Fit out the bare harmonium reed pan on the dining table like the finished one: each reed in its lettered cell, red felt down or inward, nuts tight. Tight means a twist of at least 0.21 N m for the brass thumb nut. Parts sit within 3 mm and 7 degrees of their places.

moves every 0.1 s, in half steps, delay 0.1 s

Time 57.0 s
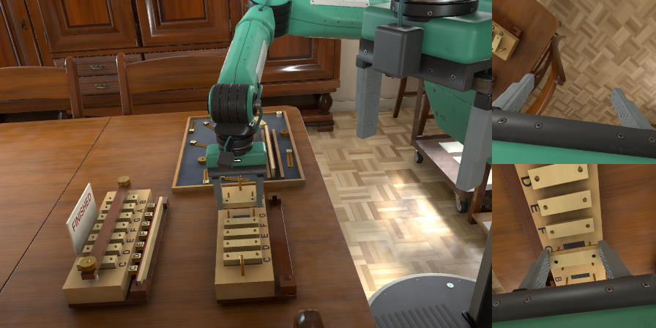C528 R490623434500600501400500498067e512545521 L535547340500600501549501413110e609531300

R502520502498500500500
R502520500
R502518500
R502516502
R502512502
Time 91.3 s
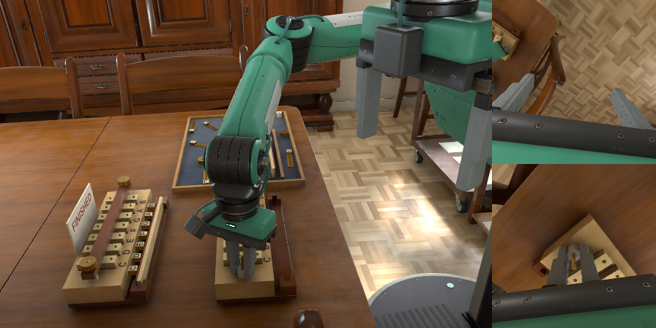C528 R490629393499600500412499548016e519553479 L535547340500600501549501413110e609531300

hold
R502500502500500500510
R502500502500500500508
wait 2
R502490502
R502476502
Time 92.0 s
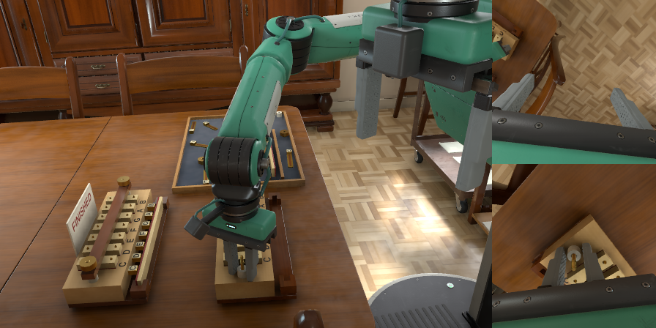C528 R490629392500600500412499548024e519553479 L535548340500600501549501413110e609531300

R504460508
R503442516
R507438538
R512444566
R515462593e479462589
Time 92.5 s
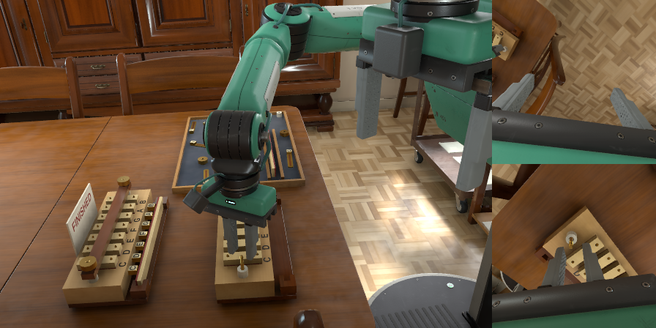C528 R491618396499600500412499548024e517546485 L535548340500600501549501413110e609531300

R517480605e483466599
R516494609
R519502607
R518506609500500498500
R516508609
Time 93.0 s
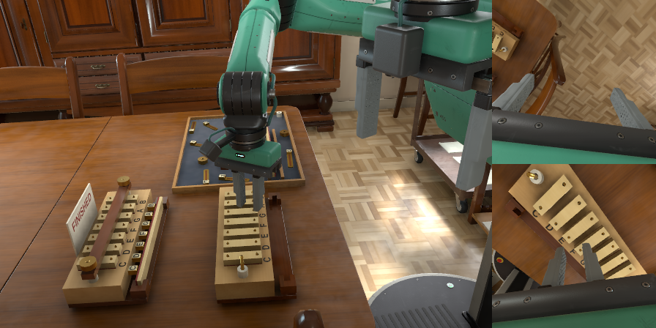C528 R496614425499600500412499548024e513537518 L535547340500600501549501413110e609531300

R516508609
R518506609
R518506609
R517506607e525496597
R517506607
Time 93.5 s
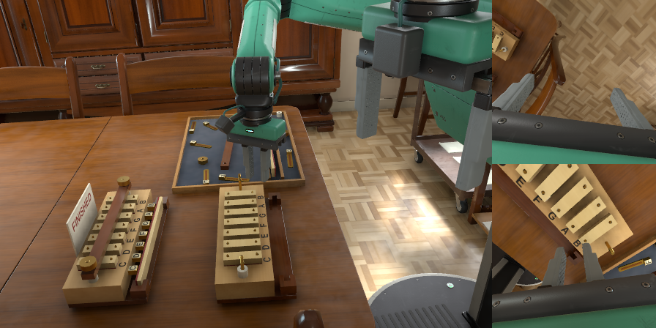C528 R500616454500600499412500548024e517536546 L535547340500600501549501413110e610531300

R517506607
R518508609
R518506609
R516506609e553506590
R517506607e557506584
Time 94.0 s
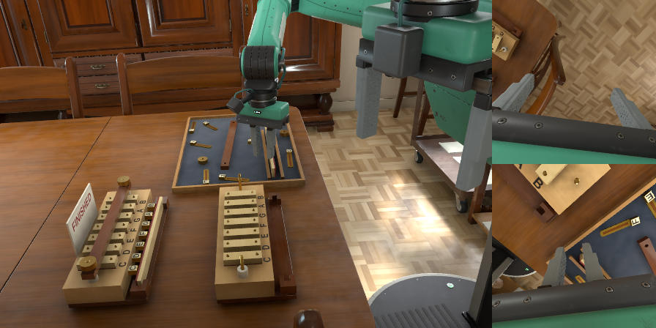C528 R505618483500600499412500548024e530538573 L535547340500600501549501413110e609531300

R517504605e563512584
R517506605e569516582
R517506607
R517506607
R517506605
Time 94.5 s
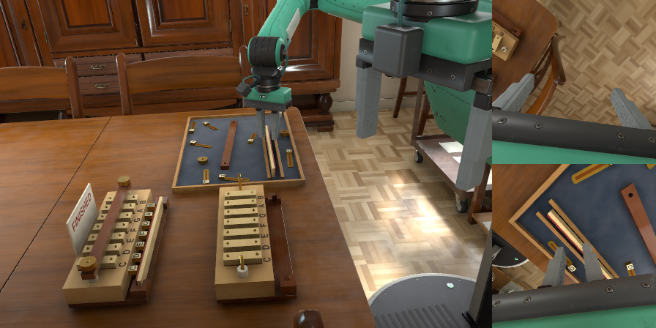C528 R509620512500600499412501548024e551543596 L535547340500600501549501413110e609531300

R519506605
R517506607
R517504605
R517504607
R517506607502500500500
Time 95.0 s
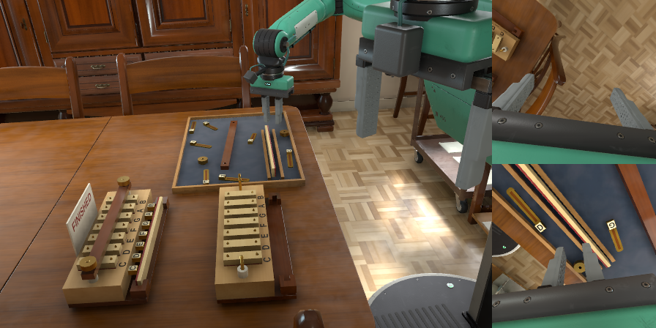C528 R513621538500600499412501548024e571551609 L535547341500600501549501413110e609531300

R519506605
R519504605
R517506605
R517506605
R517508601e562530504
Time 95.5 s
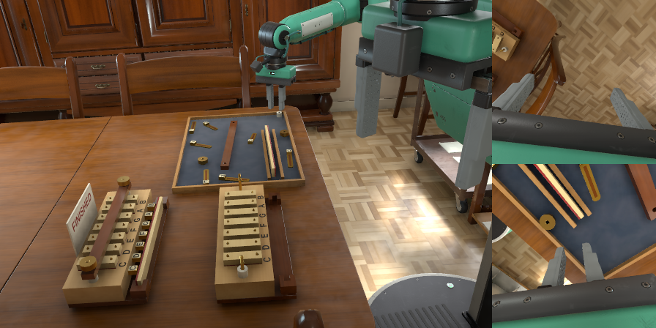C528 R518623567500600499412501548024e596559616 L535547341500600501549501413110e609531300

R517510595
R514510574
R510512550
R505510528
R502508512
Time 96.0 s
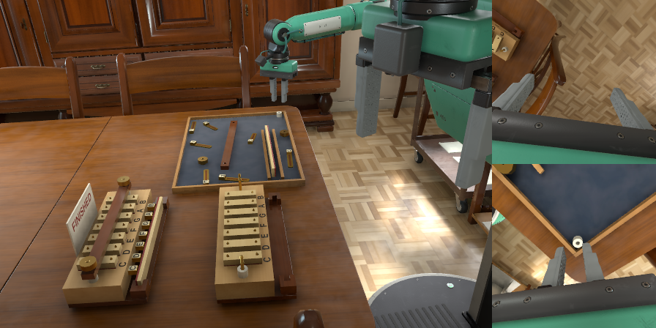C528 R521627590501600499412501548024e610565617 L535547341500600501549501413110e609531300

R502504504
hold
hold
hold
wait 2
R500498496
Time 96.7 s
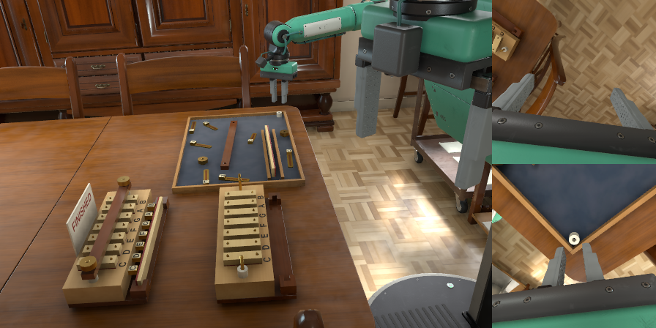C528 R521628591501600499412501548024e610565617 L535547341500600501549501413110e609531300

hold
hold
hold
R502508500
R502520500500502498500
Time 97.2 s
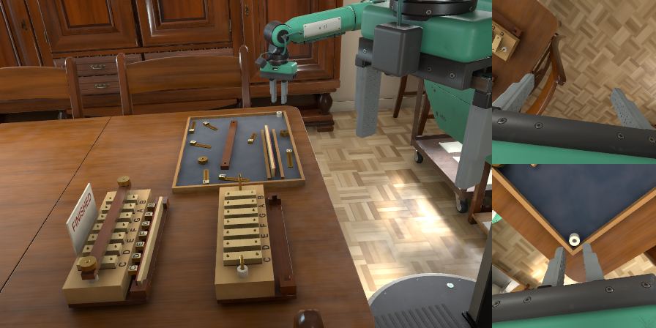C528 R521628590500600499412501548024e610565617 L535547341500600501549501413110e609531300

R500530500
R500534500502502500500
R502528498
R502520498500500500500
R502514498
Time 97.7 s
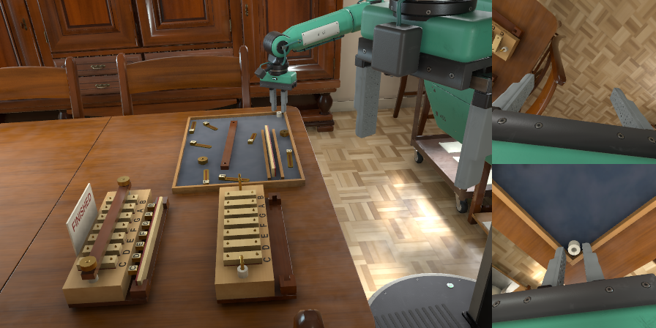C528 R521637590502600500413501549024e607563617 L535547341500600501549501413110e609531300

R502508500
hold
R502498500
R502498500500500500476
hold
hold
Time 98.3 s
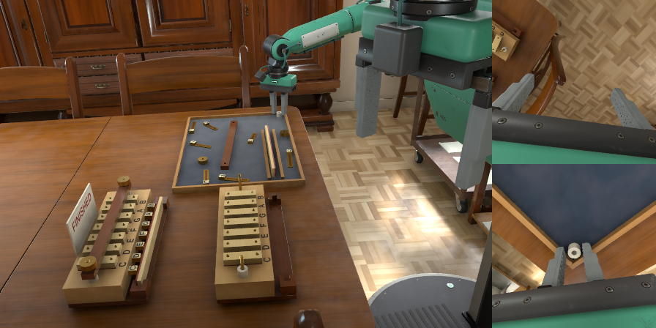C528 R521638590502600500413501549017e607563617 L535547341500600501549501413110e609531300

hold
R502496498
R502486498
R500472496e504506500
R497464480e496506500
R491462458
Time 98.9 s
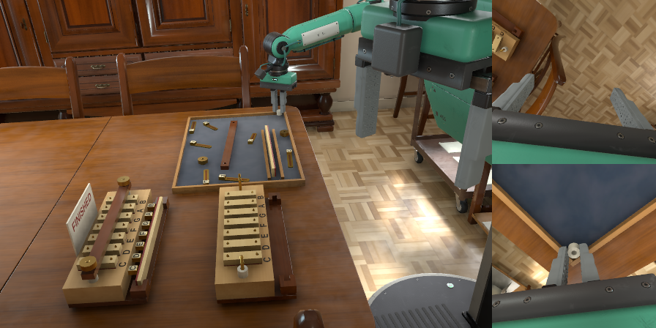C528 R521634590502600500413501549016e607564617 L535547341500600501549501413110e609531300

R484466429
R479472407
R477478399
R477482397
R477484397
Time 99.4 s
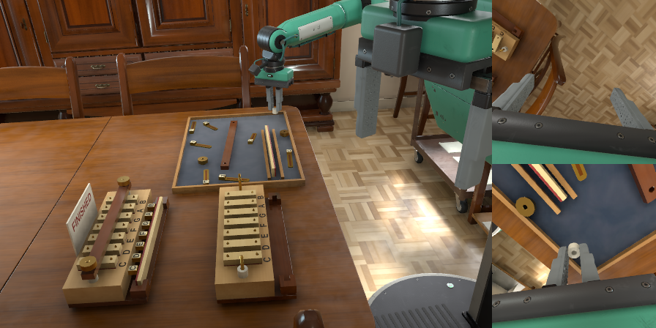C528 R516627571502600501413501549016e595559616 L535547341500600501549501413110e609531300

R477484397
R477482397e409464469
R477482397e407462463
R477482399e409460457
R479484399e410464449
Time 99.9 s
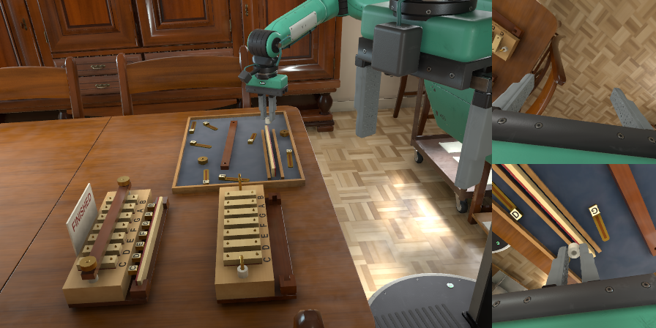C528 R509623543502600501413501549016e571550609 L535547341500600501549501413110e609531300

R477482399e410468441
R477482397498498502500e414470437
R477484399e418474431
R477484399e420476425
R477484397e425478422
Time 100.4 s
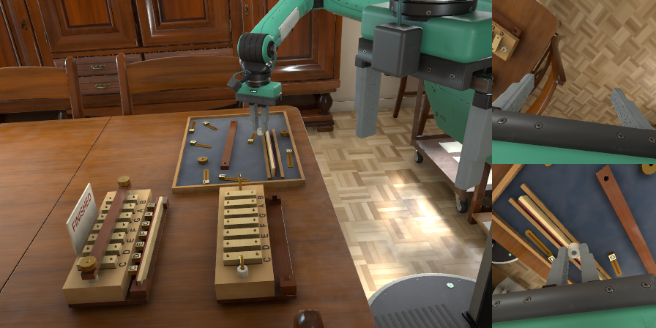C528 R502619512501600501413501549016e543540588 L535547341500600501549501413110e609531300

R477484399
R479484401
R477484401
R477484399e447484410
R477484401
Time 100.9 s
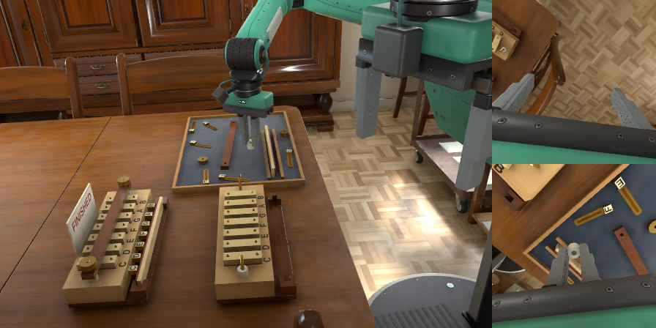C528 R495615484501600501413501549016e526535565 L535547340500600501549501413110e609531300

R479488407
R483492417
R488498440
R493502464
R497504484
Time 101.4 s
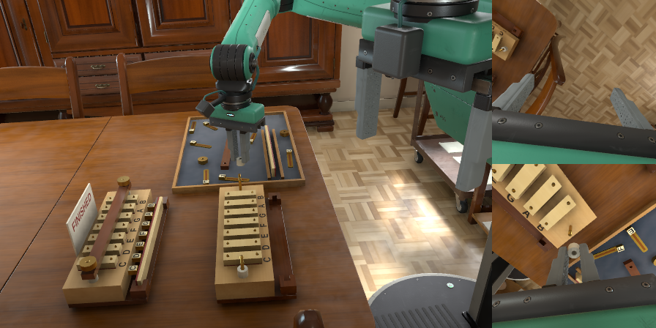C528 R490613463501600501413501549016e519535549 L535548340500600501549501413110e609531300

R498506494
hold
hold
hold
hold
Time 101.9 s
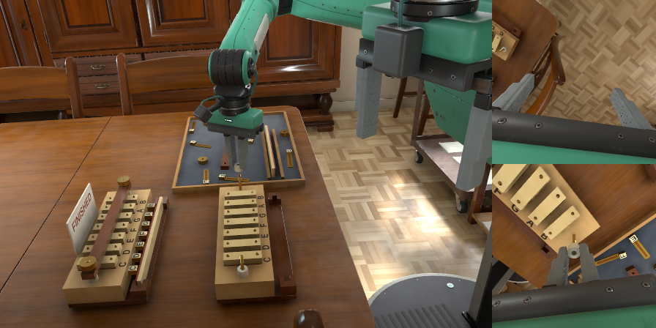C528 R489614461501600500413500549016e518536546 L535547340500600501549501413110e610531300

hold
R502498506
hold
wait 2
R502508500
R502518498
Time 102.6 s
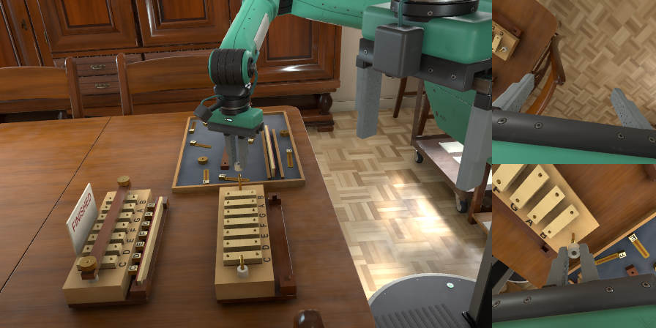C528 R489614461501600500413500549016e518536547 L535547340500600501549501413110e610531299

R502528500
R502532502
R502532502
R502532502
R502528502
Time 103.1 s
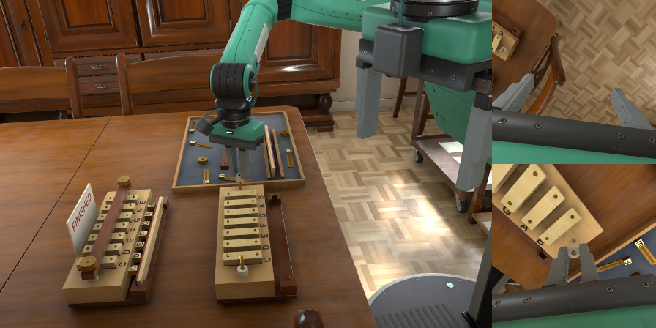C528 R489623461501600501413500549016e516541545 L535547340500600501549501413110e610531300

R502524502e496508492
R502516502
R500508502
hold
hold
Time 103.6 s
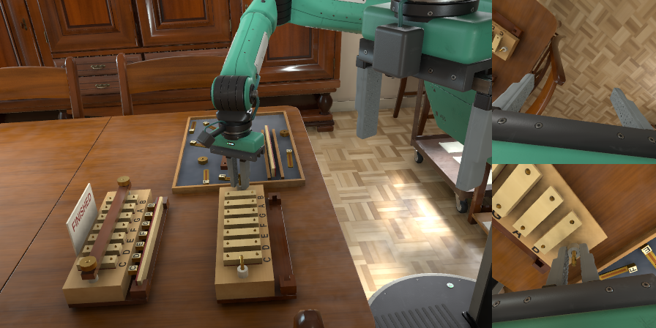C528 R489627461501600501413500549016e516542544 L535547340500600501549501413110e610531299

hold
R502500502500500500510
R502500502500500500508
hold
hold
R502492500
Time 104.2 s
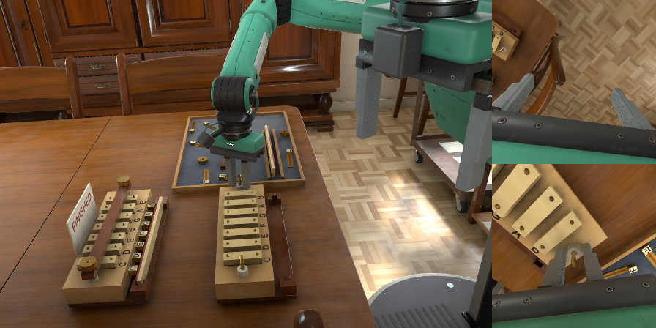C528 R489628461501600501413500549024e516542544 L535548340500600501549501413110e609531300

R502478502
R502464502
R502456502
R498458514500504500500
R489468536500510500500
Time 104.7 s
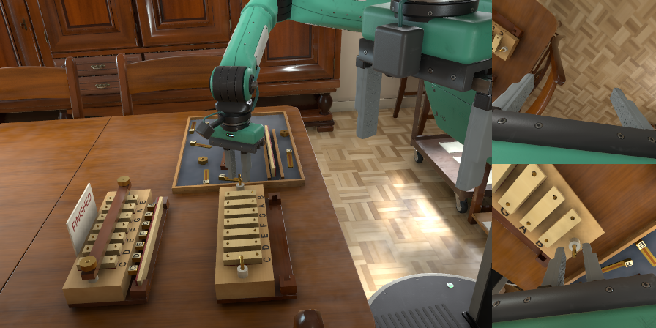C528 R489620461501600500413500549024e517538546 L535547340500600501549501413110e610531299

R478480563500516500500
R469492585500524500500
R467500599500528500500e528504567
R465506603500530500500e530504565
R465508601500528502500e530508561
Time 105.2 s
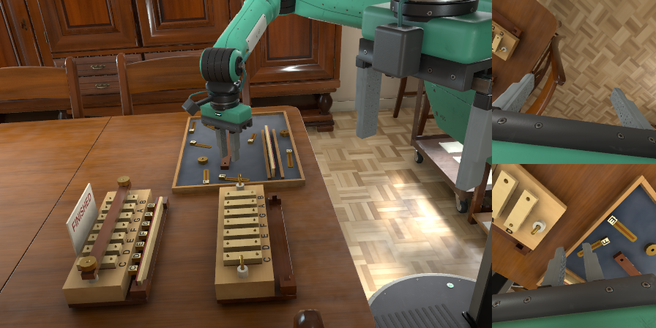C528 R483617479501600500422500563024e522537559 L535547340500600501549501413110e609531300

R463510603500528502500e528508553
R465510601500530500500e528510549
R465508601500530500500
R465508601502528500500
R465508603502528500500
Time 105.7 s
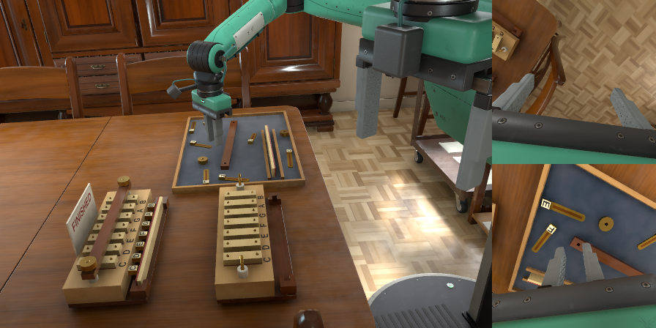C528 R472620509501600500445500584024e532541577 L535547340500600501549501413110e609531300

R465510601500528500500
R465510601500530500500
R465508601500530500500e513510518
R465508601502528500500e510506512
R465508601502528502500e510510512
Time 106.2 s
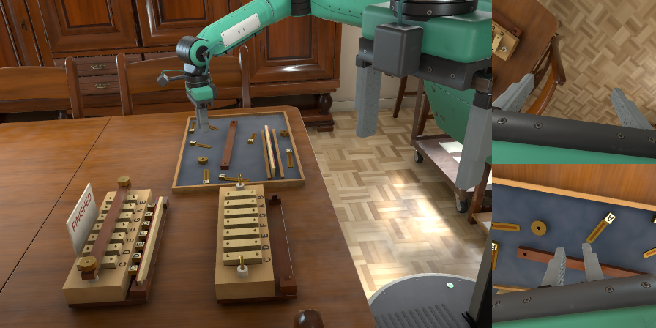C528 R462623536501600500470501595024e538544585 L535547341500600501549501413110e609531300

R465510601500530502500e504516508
R467510595500528500500e500516502
R469514587502524500500e494518496
R476514569502520502500e492512494
R485512546500514502500
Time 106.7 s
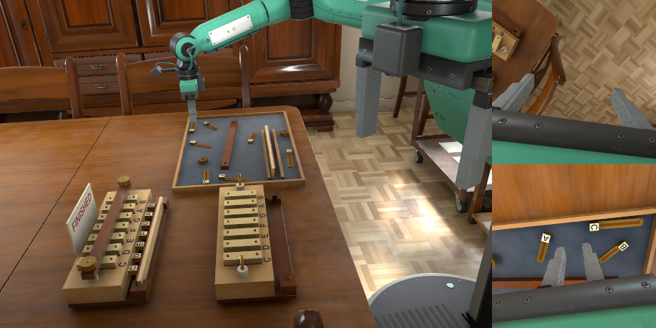C528 R453626560501600500493500600024e539547586 L535547341500600501549501413110e609531300

R493508526500508500500
R498508512
hold
R502500500
hold
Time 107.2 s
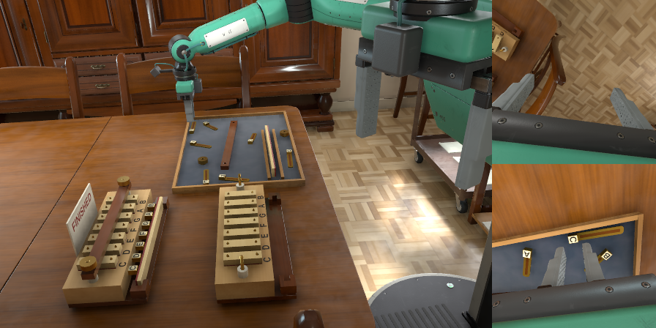C528 R450629567501600500500500600024e538549585 L535547341500600501549501413110e609531300

R502498500
hold
hold
hold
R502498496
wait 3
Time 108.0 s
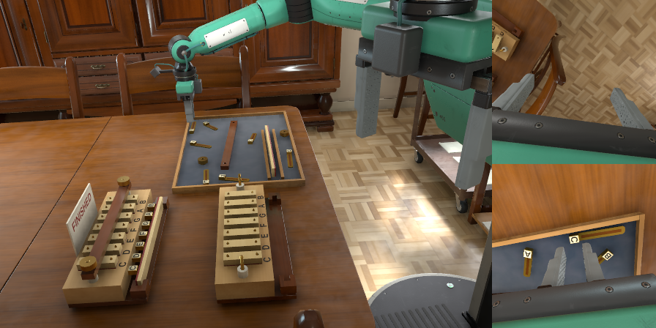C528 R451629567501600500500500600024e538549585 L535547341500600501549501413110e609531300

R502510500
R502520500
R502530498502500500500
R502532498
R502528498
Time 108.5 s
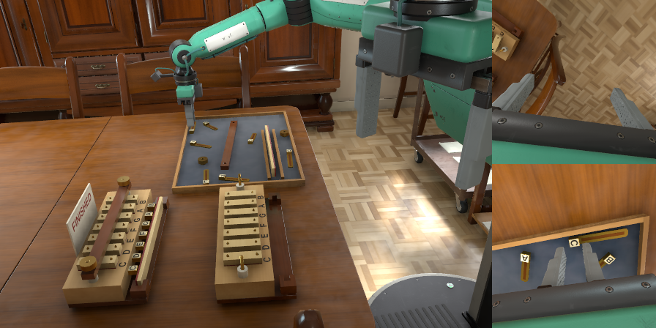C528 R451634567501600501500499600024e537551585 L535547341500600501549501413110e609531300

R502522500
R502512500
R502506500
hold
hold
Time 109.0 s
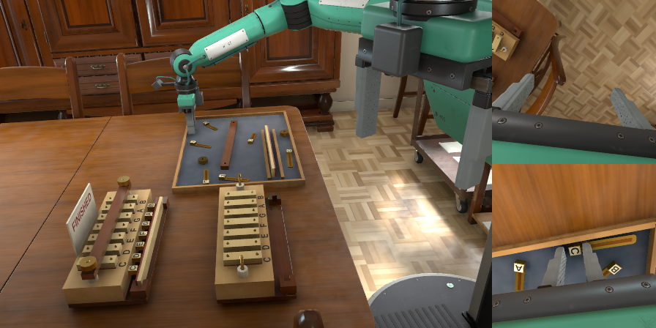C528 R451639567501600501500499600024e536553584 L535547341500600501549501413110e609531300

R502498500500500500475
hold
hold
hold
R502496500
R502484500
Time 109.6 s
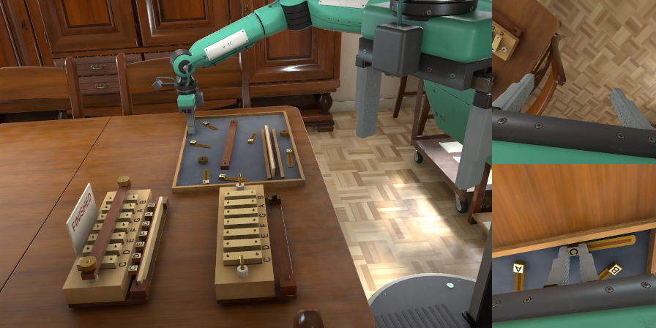C528 R451639567501600501500499600015e536553584 L535547341500600501549501413110e609531300

R504470498
R511458482500496502500
R519452461500490500500
R532456437500482500500
R543466417500476500500
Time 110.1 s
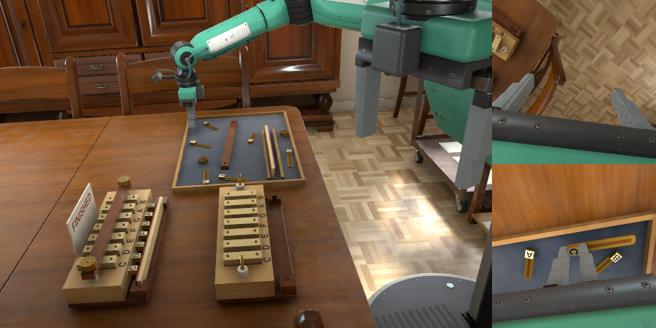C528 R452632562501600501496499600015e538549586 L535547341500600501549501413110e609531300

R547476407500474500500e498478496
R547482405500474498500
R547484403500474500500
R547486405498474500500
R547486405498474498500
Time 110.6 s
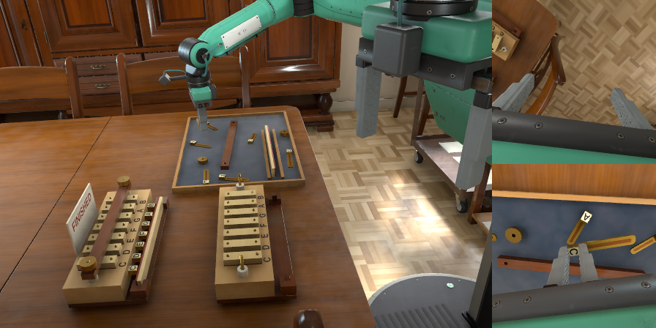C528 R465625535500600501471499596015e539544585 L535547340500600501549501413110e609531300

R547486405500472498500e479486473
R547486405500472500500e477480469
R547486405498474500500
R547486405498474500500
R547486405500474500500
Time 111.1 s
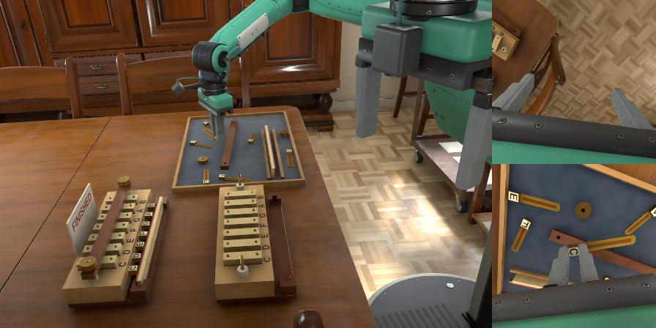C528 R478622509500600501447499585015e533540578 L535547340500600501549501413110e609531300

R547486405500474500500
R547486405500474500500e468486447
R547486405498474500500e468486443
R547486407498474500500e468488439
R549486408500474498500e468490435
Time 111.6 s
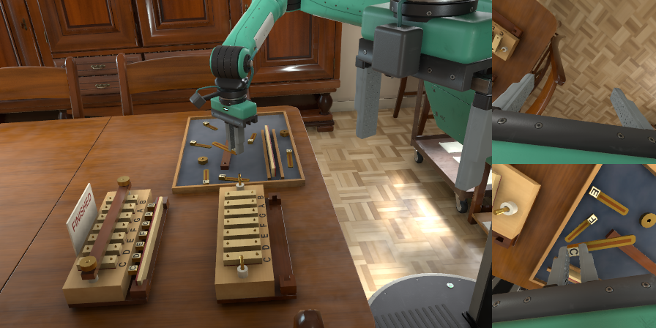C528 R489619486500600501430499571015e526537566 L535547340500600501549501413110e609531300

R547486405500474500500e468490427
R547486405500474500500e470492425
R547486407498474500500e474492423
R549486408498472500500
R547486407500472500500
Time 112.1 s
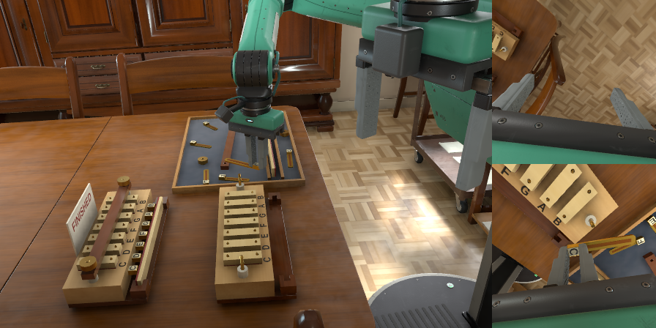C528 R502615457500600501413500549015e517533543 L535548340500600501549501413110e609531300

R547486407500474500500
R547486407498474500500
R547486407498474500500
R547486407498474500500e495500406
R547486407500474500500e501496402
